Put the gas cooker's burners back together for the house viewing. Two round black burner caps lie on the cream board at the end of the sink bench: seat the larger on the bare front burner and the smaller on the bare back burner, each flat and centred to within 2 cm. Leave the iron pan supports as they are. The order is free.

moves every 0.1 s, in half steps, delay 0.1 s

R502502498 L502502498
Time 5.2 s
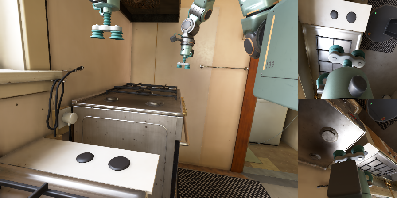C512 R542497441491600500566506425040e560392388 L476484340496600507595506470040e524401281

R494506489500496502500
R483514475503488506500
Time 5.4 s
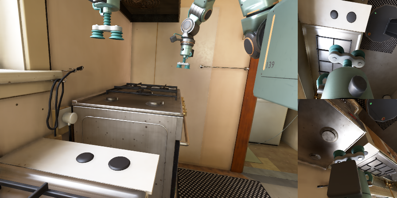C512 R542497441490600500567507426040e560392387 L476484340496600506595505470040e524401281

R470524457508480509500
R457530443508474511500
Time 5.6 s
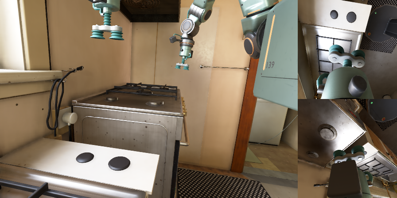C512 R538500437487599502572511431040e558393384 L476484340496600506595505470040e524401281

R449536434508470513500
R446538431509468515500e487512464
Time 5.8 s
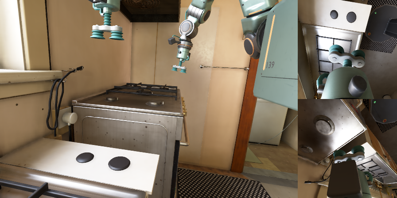C512 R533503430483598503578516440040e555395380 L476484340496600506595505470040e524401281

R446540431509468515500e503500483
R447542433509468515500e511492504
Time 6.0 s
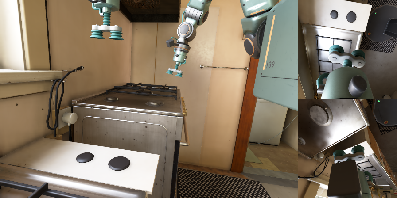C512 R527508422478597504584522450040e554396378 L476484339496600507595505470040e524401281

R449542432509468515500e507494517 L504500501
R449542432509468515500e498498523
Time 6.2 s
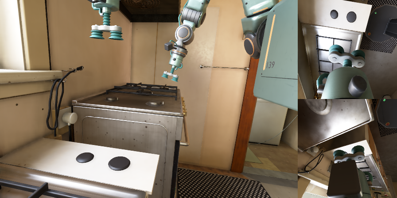C512 R521512415472596505588527461040e554395380 L476484340496600506595505470040e524401281

R447544433511468514500e489504527
R446544431511466514500e477514517
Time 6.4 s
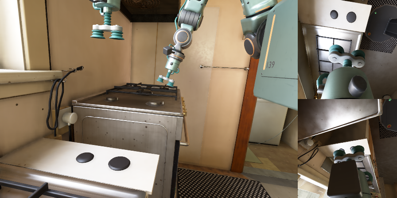C512 R514518406466594505591534477040e552396383 L476484340496600506595505470040e524401281

R446546431509468515500e466522514
R446546431508470513500e460528516
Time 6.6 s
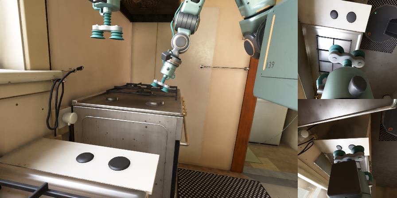C512 R510522401462592504591538486040e548399384 L476484340496600506595505470040e524401281

R446550429506474509500e456534514
R444552429502480502500e455540498
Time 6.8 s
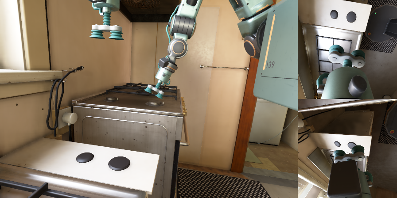C512 R502528391459591501591541498040e542404385 L476484340496600506595505470040e524401281

R444556429500484498500e453546497
R444560429499486496500e452550503
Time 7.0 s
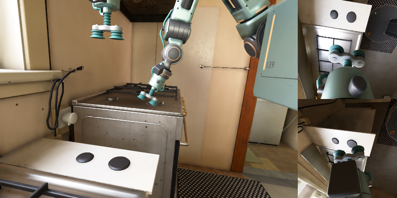C512 R496534383460592499592540503040e536409385 L476484340496600506595505470040e524401281

R446562429499486496500e451556509
R446564431501486496500e452560503
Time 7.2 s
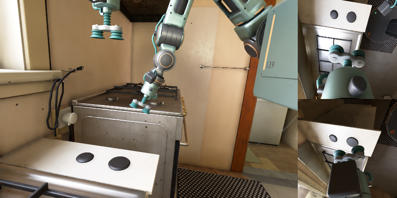C512 R491540377462592497592539507040e530416385 L476484340496600506595505470040e524401281

R450566436501486496500e454566502
R452570438500484498500e455572500
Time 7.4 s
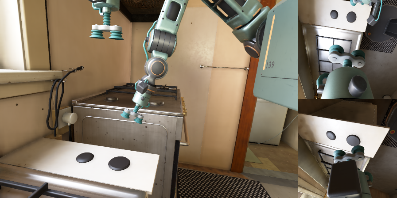C512 R486547370464593496592537512040e525424385 L476484340496600506595505470040e524401281

R457572445500486498500e458576506
R463572452502486498500e465574496
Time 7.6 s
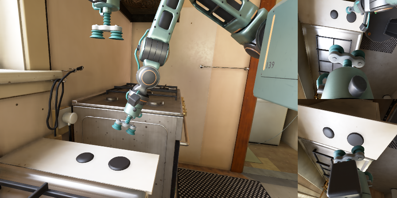C512 R481554364465593494592536517040e520433386 L476484340496600507595505470040e524401281

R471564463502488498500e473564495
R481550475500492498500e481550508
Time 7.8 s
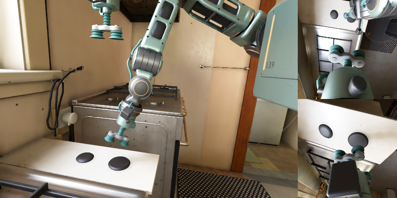C512 R477561359466594493591534522040e516441385 L476484340496600506595505470040e524401281

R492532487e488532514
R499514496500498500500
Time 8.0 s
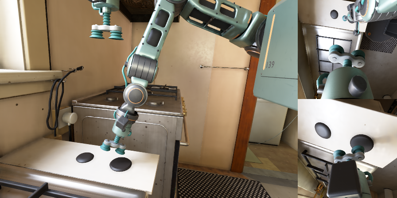C512 R476565357467594492591534523040e515446386 L476484339496600507595505470040e524401281

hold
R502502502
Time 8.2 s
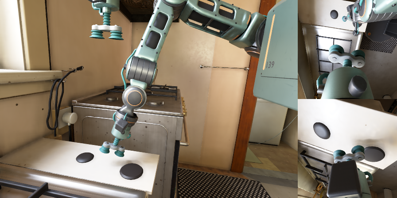C512 R476566357467594492591534524040e515446386 L476484340496600506595505470040e524401281

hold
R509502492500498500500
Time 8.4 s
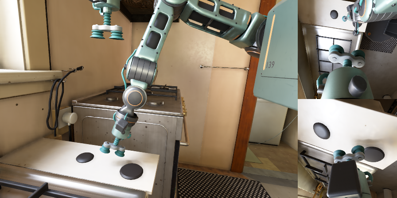C512 R476566357467594492591534524040e515446386 L476484340496600507595505470040e524401281

R523502483500494500500
R536502473500492500500
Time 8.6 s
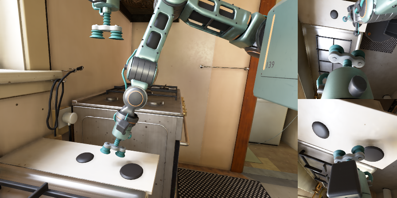C512 R479566355468594491590534526040e515446385 L476484340496600506595505470040e524401281

R545504467500490500500e502494500
R543504470498490500500e500500510
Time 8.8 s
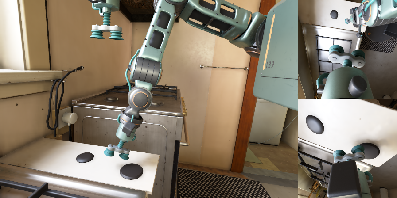C512 R482566352468594490590534529040e515446384 L476484339496600506595505470040e524401281

R534504475498492500500e501498504
R521502484500494500500e502494498
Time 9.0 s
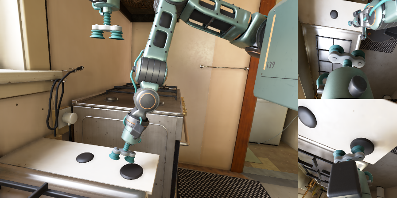C512 R487566349468594488588534532040e515446385 L476484340496600506595505470040e524401281

Re502492500
hold
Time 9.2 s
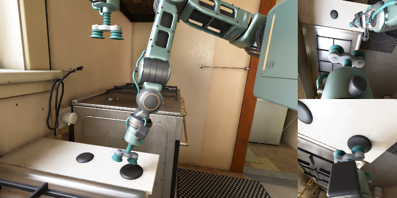C512 R487566349468594488588534533040e515446385 L476484340496600506595505470040e524401281

R502502500
hold
hold
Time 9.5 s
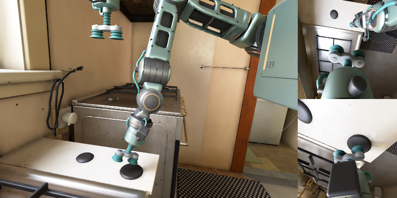C512 R487566349468594488588534533040e514446385 L476484340496600506595505470040e524401281

hold
R502502502
hold
R502502500
hold
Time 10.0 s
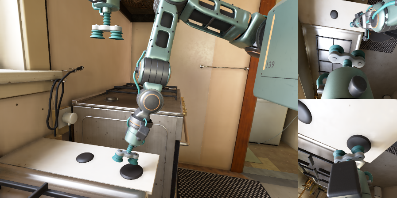C512 R487566349468594488588534533040e514447385 L476484340496600507595505470040e524401281

hold
R502502500500500500460
R500506500
R500512502
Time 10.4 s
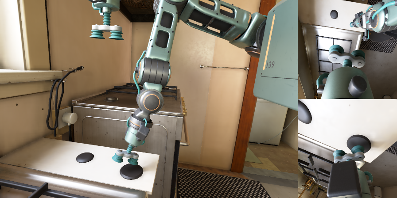C512 R487567349468594488588534533040e514447385 L476484340496600507595505470040e524401281

R500514502500502500500
R502514500
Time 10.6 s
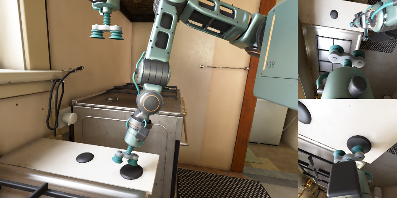C512 R487568349468594488588534533000e514448385 L476484340496600507595505470040e524401281

R502512500
R500512500
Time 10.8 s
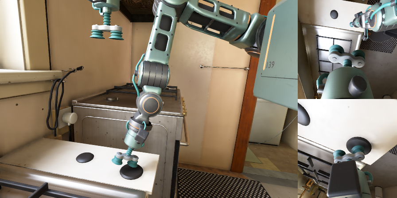C512 R487569349468594488589534532000e514449384 L476484340496600506595505470040e524401281

R500512500
R502514502
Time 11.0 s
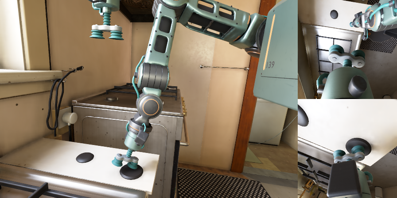C512 R487570349468594488589534532000e513451384 L476484340496600507595505470040e524401281

R502514502
R502514502
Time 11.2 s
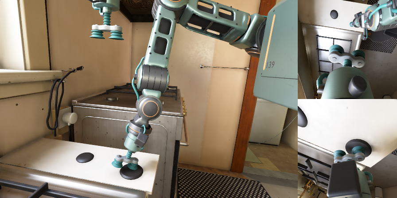C512 R487572349468594488589534532000e513452384 L476484340496600507595505470040e524401281

R502512500
R502502500
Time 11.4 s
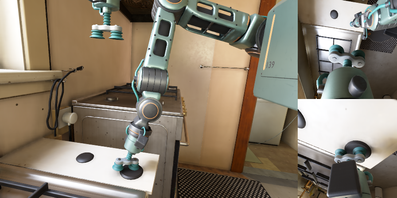C512 R487572349469594488589533532000e513452384 L476484340496600507595505470040e524401281

hold
R498500500
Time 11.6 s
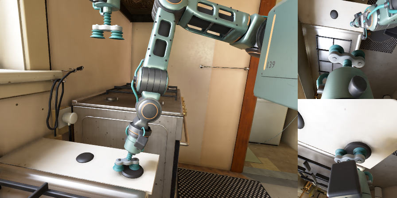C512 R487572349470595489589532532000e513452384 L476484340496600507595505470040e524401281

hold
hold
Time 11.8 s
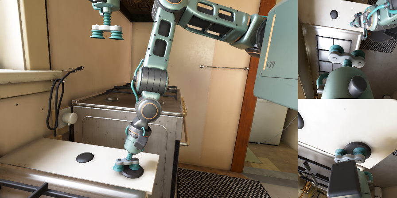C512 R487573349470595489589532532000e513452384 L476484340496600506595505470040e524401281

hold
R502486502499504506500
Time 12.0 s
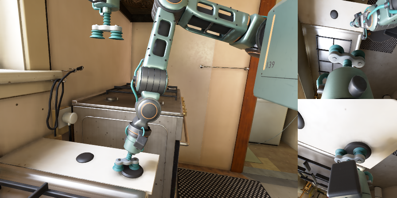C512 R487572349470595489589532532000e513452384 L476484340496600506595505470040e524401281

R503468506499506506500
R505448515497510507500
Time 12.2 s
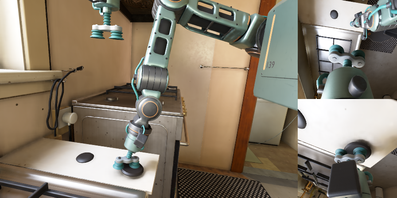C512 R487568350469595490590533530000e514449384 L476484340496600507595505470040e524401281

R507432527498514509500
R512422544498516509500
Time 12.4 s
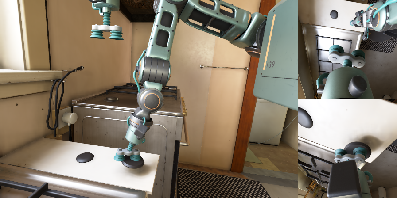C512 R488562352467594491591534526000e516442387 L476484339496600507595505470040e524401281

R515418560498518511500
R517426572498520511500
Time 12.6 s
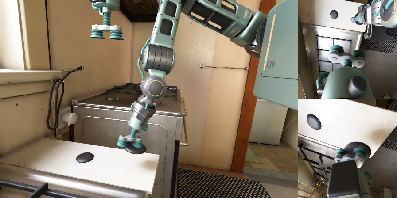C512 R490551361464593493591537518000e519434392 L476484339496600507595505470040e524401281

R520434584498520509500
R521444590499520508500
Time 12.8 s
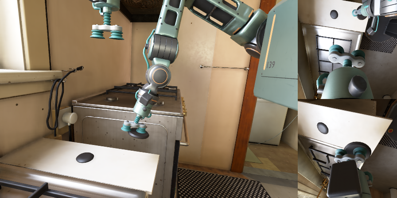C512 R491545368463593495592538512000e523427399 L476484339496600507595505470040e524401281

R519450594500520510500
R520458598500520510500
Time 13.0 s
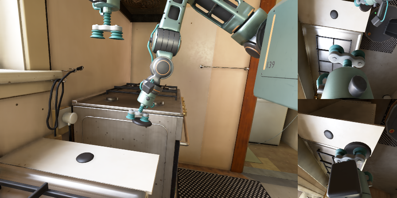C512 R493540378460592497592540505000e528421407 L476484340496600507595505470040e524401281

R522464598499520508500
R523470602499520506500
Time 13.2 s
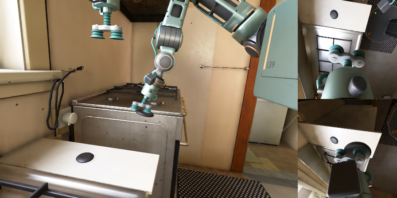C512 R495535388459591500591541499000e533417415 L476484340496600507595505470040e524401281

R521476604499522504500
R522480606498526500500
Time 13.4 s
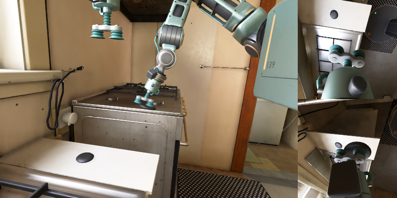C512 R498532400459591502591541491000e540415424 L476484340496600507595505470040e524401281

R522484606500528498500
R521490604499528496500
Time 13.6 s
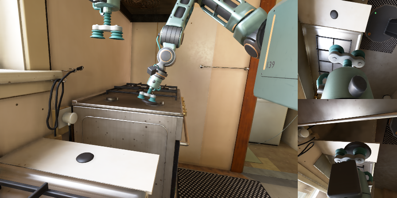C512 R500530411461592506590539481000e546414431 L476484340496600506595505470040e524401281

R524494605497528496500
R524498605497526496500
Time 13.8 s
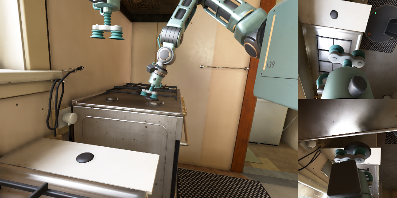C512 R502529422465593508589536471000e552414438 L476484340496600507595505470040e524401281

R522504606499528496500
R522510606499528496500
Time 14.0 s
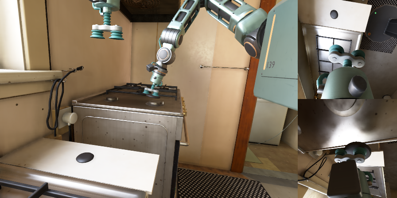C512 R504530434469594510587533462000e557414444 L476484340496600507595505470040e524401281

R521516604499528496500
R520524596499526496500
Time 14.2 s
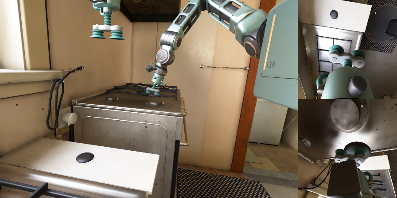C512 R506531445473595511583529453000e561416449 L476484340496600507595505470040e524401281

R520530584501524496500
R514530563502518498500
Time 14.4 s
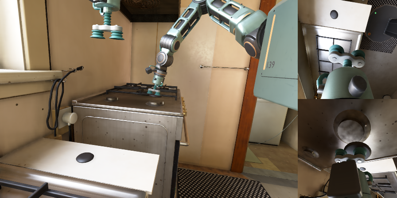C512 R508534455477596513580526445000e562419452 L476484340496600506595505470040e524401281

R510526543502512500500
R504516522504508501500
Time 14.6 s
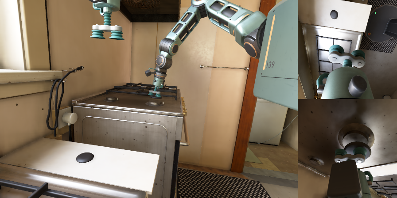C512 R509538461479597513577524441000e562422454 L476484340496600506595505470040e524401281

hold
hold
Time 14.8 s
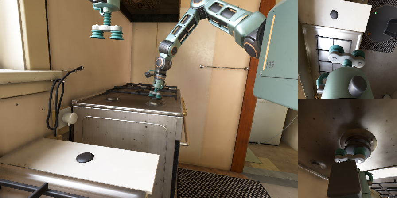C512 R509538461480597514576525440000e561422454 L476484340496600506595505470040e524401281

R501500496503500506500
hold
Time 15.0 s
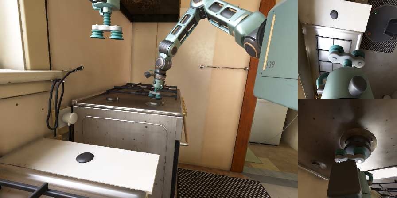C512 R509538460479597514576525440000e561422454 L476484339496600507595505470040e524401281

R502502502505500505500
R500502502505500505500
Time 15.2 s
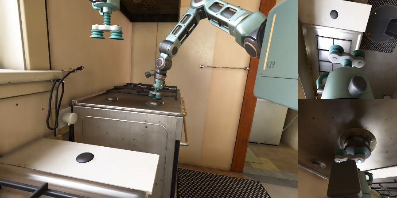C512 R509538461479597514576526441000e561422454 L476484340496600506595505470040e524401281

hold
hold
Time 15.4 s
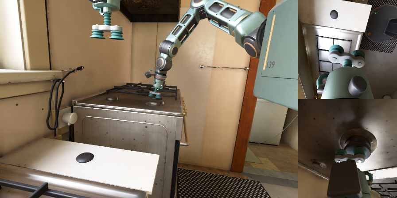C512 R509538461478597515576526441000e561422454 L476484340496600506595505470040e524401281

R498504498
R496508499505500503500
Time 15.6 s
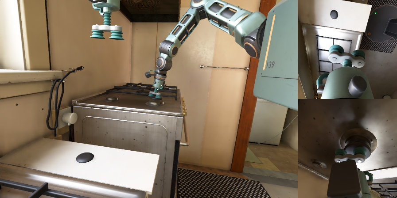C512 R509538461478597515576526441000e561423454 L476484340496600506595505470040e524401281

R494510499
R494510499505498503500
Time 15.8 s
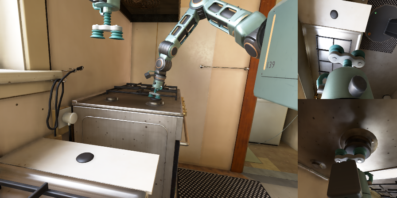C512 R508539460479596515576526441000e559423454 L476484340496600506595505470040e524401281

R496510499
R500512498
